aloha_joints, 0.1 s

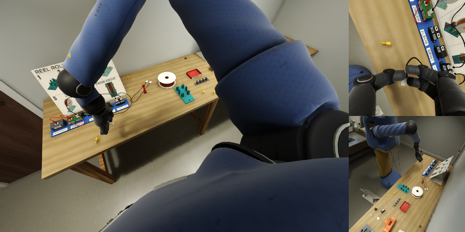R joints 112 7 -124 123 -55 -19 -135, 629 87 957, 36 10 -93, 86 -42 28, 0, tips 0 -13 159, 15 6 159, -15 11 160. Torso joints 755. Base. Camera 118 -38 1560, 50 -29 -82, -50 -87 0
[1.961, 0.120, -2.164, 2.154, -0.952, -0.329, -2.353, 0.00, 0.000, -0.013, 0.159, 0.015, 0.006, 0.159, -0.015, 0.011, 0.160, 0.755, 0.000, 0.000, 0.000]

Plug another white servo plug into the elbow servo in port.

[1.911, 0.214, -2.178, 2.204, -0.805, -0.662, -2.444, 0.00, 0.000, -0.010, 0.157, 0.015, 0.005, 0.158, -0.015, 0.006, 0.158, 0.755, 0.000, 0.000, 0.001]
